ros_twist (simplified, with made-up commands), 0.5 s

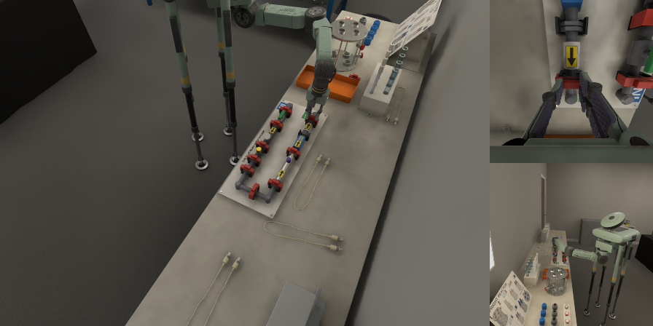R 407 -587 78, 0 0 -100, -77 64 0, 27. Base. Camera -80 -1505 1080, 11 58 -81, 98 -19 -1

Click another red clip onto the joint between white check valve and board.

twist: {linear: {x: 0.000, y: 0.000, z: -0.027}, angular: {x: 0.00, y: 0.00, z: 0.00}}
gripper: {position: 0.000}
cmd_vel: {linear: {x: 0.000, y: 0.000}, angular: {z: 0.000}}
